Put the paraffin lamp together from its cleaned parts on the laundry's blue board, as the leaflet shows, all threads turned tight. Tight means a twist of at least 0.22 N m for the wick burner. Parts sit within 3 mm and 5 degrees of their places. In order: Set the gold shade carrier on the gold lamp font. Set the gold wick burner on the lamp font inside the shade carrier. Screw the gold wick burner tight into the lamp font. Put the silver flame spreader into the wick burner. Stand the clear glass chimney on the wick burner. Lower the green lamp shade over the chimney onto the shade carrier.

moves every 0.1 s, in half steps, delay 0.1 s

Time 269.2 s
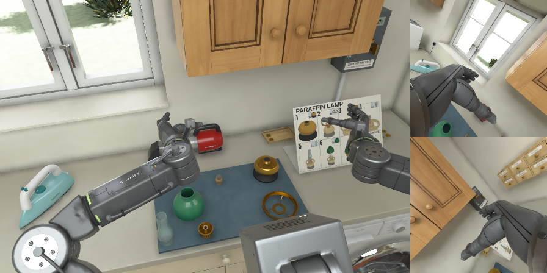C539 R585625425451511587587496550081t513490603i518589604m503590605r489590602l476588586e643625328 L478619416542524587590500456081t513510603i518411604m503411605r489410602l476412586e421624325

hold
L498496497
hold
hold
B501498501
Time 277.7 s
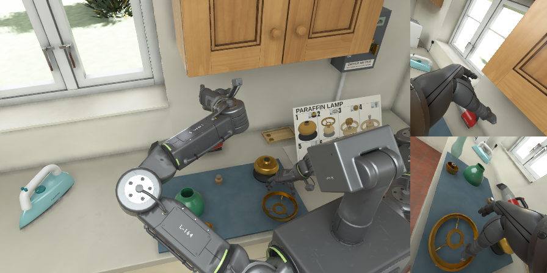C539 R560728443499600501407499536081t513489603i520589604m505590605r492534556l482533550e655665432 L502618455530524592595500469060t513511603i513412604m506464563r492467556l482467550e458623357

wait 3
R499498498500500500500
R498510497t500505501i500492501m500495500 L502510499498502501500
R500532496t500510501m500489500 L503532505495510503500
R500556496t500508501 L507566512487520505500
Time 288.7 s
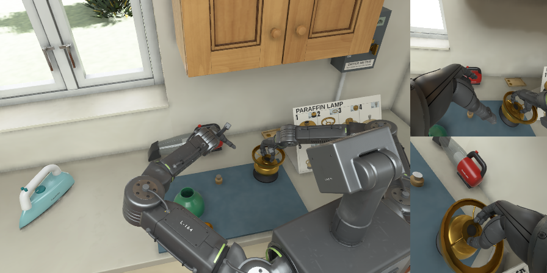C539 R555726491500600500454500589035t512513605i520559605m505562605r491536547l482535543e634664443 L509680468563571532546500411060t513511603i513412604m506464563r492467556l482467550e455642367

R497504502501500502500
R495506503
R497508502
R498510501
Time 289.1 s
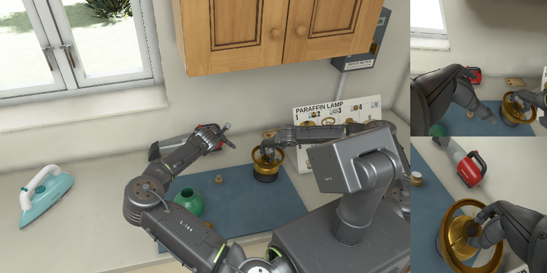C539 R554727492500600500454500589035t512513605i520559605m505562605r491536547l482535543e634665443 L509680468563571532546500411060t513511603i513412604m506464563r492467556l482467550e455642367

R499512498
R499512498
R499512498
R501512497
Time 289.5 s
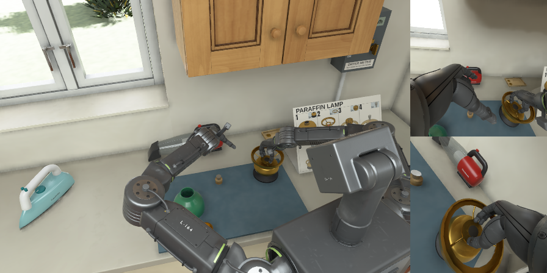C539 R554729492500600500454500589035t512513605i520559605m505562605r491536547l482535543e633666443 L509680468563571532546500411060t513511603i513412604m506464563r492467556l482467550e455642367

R501512497
hold
R501504497
hold
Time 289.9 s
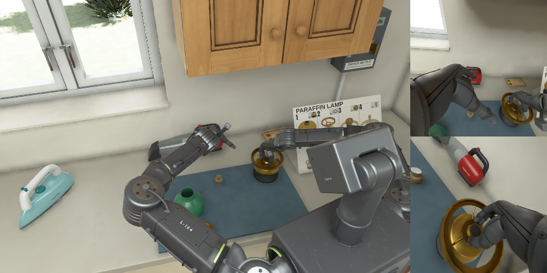C539 R554731493500600500454500589035t512513605i520559605m505562605r491536547l482535543e633667443 L509680468563571532546500411060t513511603i513412604m506464563r492467556l482467550e455642367

hold
R501502497t501515498i500494499m500495499r500500501
Rt501504500i500505501m500503500r500499503l500500501
Rt500491501i500517501m500514501r501498507l501498505
Rt500486500i500520500m500517500r500499505l500499504
Rt500483499i500521499
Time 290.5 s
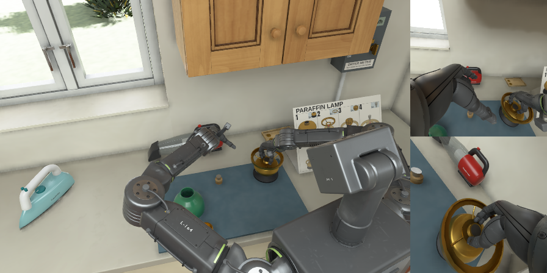C539 R554731492500600500454499589038t512513605i520562606m505566605r491535550l482534544e633667443 L509680467563571532546500411060t513511603i513412604m506464563r492467556l482467550e455642367

Rt501486498i500509499r500500502l500500501
Rt501495499i500502499l500500501
Rt500501500i500499500r500500502l500500501
R499486498i500499500l500500501
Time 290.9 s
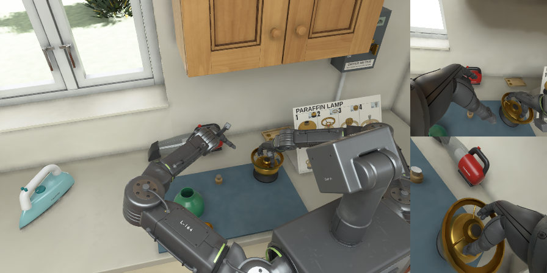C539 R554731492500600500454500589071t513496604i520581605m506578605r492534554l482533548e633667443 L509680468563571532546500411060t513511603i513412604m506464563r492467556l482467550e455642367

R499468498r500500501l500500501
R498448497
R495436491500498500500l501500501
R477440471500496500500
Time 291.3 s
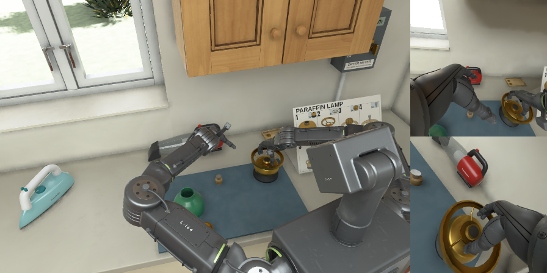C539 R554728493500600500454499589069t512499604i520580605m506580605r492534555l481533549e633666443 L509680468563571532546500411060t513511603i513412604m506464563r492467556l482467550e455642367

R452460442500492500500e476482506
R426484413500488500500e460490511
R408504391500486500500l500499501e443498513
R400516382500482500500
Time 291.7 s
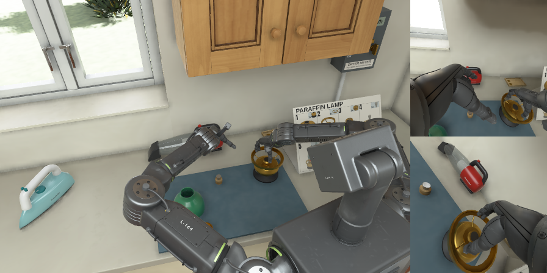C539 R548720486499600500451499587069t512499604i520580605m506580605r492534555l482533549e631663443 L509680468563571532546500411060t513511603i513412604m506464563r492467556l482467550e455641367

R396520379500480500500
R395522377498478501500
R397522376498476501500e410518507
R397522376498474501500
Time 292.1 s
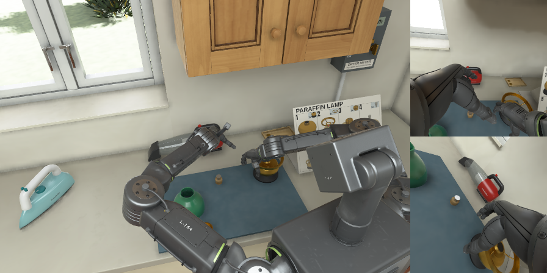C539 R532723469500600501443499582069t512499604i520580605m506580605r492534555l482532550e621664445 L509680468563571532546500411060t513511603i513412604m506464563r492467556l482467550e455642367

R397520376500474500500
R397522376500474500500
R397522376500476500500e388522484
R395522377500476500500e387518478
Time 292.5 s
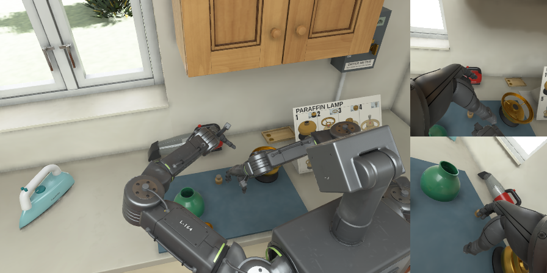C539 R516727450500600500432500574069t512499604i520580605m506580605r492534555l482532550e606668445 L509680468563571532546500411060t513511603i513412604m506464563r492467556l482467550e455642367

R397522376500478500500
R398522378500480500500
R400522382499482503500
R413526397499486503500e403526453
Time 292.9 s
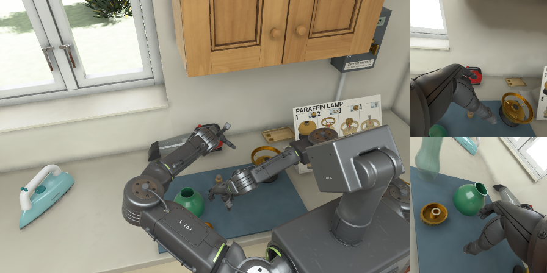C539 R500731432501600500424500565069t512499604i520580605m506580605r492534555l482532550e588671441 L509680467563571532546500411060t513511603i513412604m506464563r492467556l482467550e455641367

R436534421499490503500
R463534450
R483524473501496502500
hold
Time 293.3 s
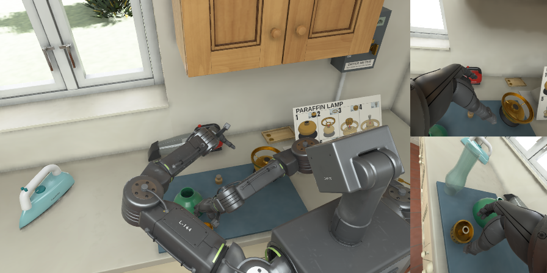C539 R488736418500600500420500560069t512499604i520580605m506580605r492534555l482532550e574675435 L509680467563571532546500411060t513511603i513412604m506464563r492467556l482467550e455641367

hold
hold
hold
hold
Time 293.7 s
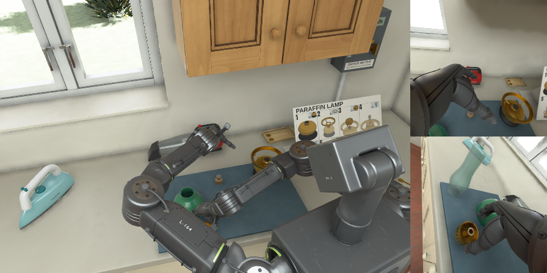C539 R487737417500600500419499559069t512499604i520580605m506580605r492534555l482532550e573676434 L509680467563571532546500411060t513511603i513412604m506464563r492467556l482467550e455641367

hold
R504498500
R505498502
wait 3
R503518498
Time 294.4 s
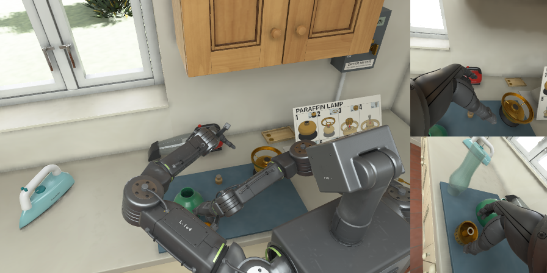C539 R487737417500600500419499559069t512499604i520580605m506580605r492534555l482532550e574676434 L509680467563571532546500411060t513511603i513412604m506464563r492467556l482467550e455641367

R503536498
R503550498
R503550498
R503536498
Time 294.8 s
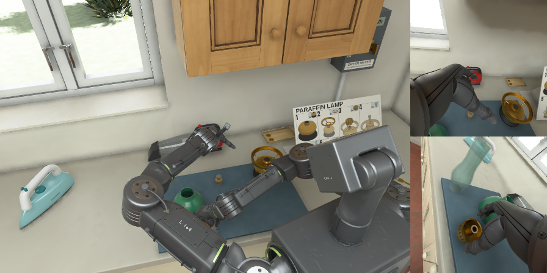C539 R487742417500600500419500559069t512499604i520580605m506580605r492534555l482532550e574679433 L509680467563571532546500411060t513511603i513412604m506464563r492467556l482467550e455641367

hold
hold
hold
hold
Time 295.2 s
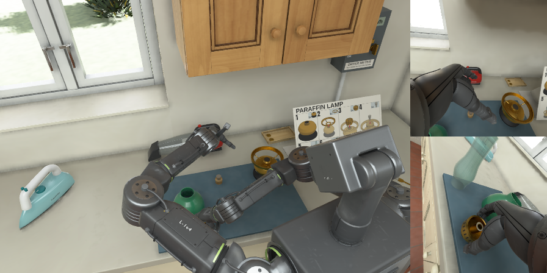C539 R487746417500600500419499559069t512499604i520580605m506580605r492534555l482532550e574682433 L509680467563571532546500411060t513511603i513412604m506464563r492467556l482467550e455641367

Re496490500
Re485462502
Re470432499
R502498499e460404495
R502498499499500498500e449390482
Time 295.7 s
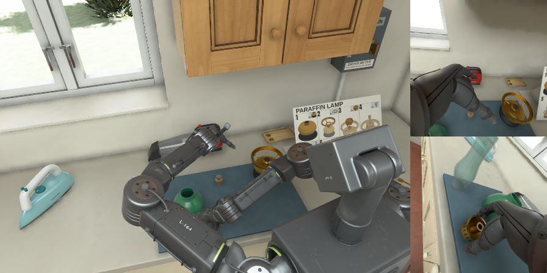C539 R487746417499600501419499559069t512499604i520580605m506580605r492534555l482532550e572677433 L509680467563571532546500411060t513511603i513412604m506464563r492467556l482467550e455641367

Re446390473
Re457412471
R504498503
hold
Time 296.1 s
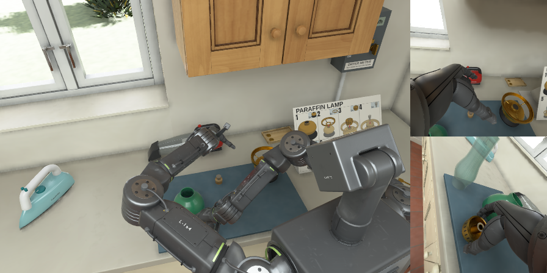C539 R487746417500600500419500559069t512499604i520580605m506580605r492534555l482532550e564661430 L509680467563571532546500411060t513511603i513412604m506464563r492467556l482467550e455641367

hold
hold
hold
hold
Rt500506500i500495500m500495500
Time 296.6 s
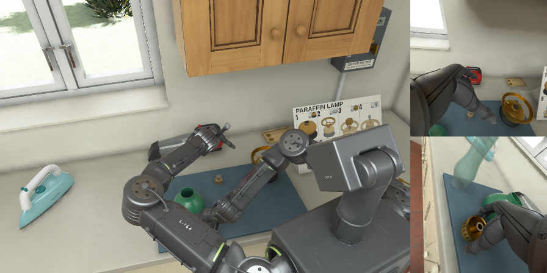C539 R487746417500600500419500559069t512499604i520580605m506580605r492534555l482532550e563658428 L509680467563571532546500411060t513511603i513412604m506464563r492467556l482467550e455641367

hold
Rt500506500i500495500m500495500
Rt500505500i500495500m500495500
Rt500505500i500495500m500495500
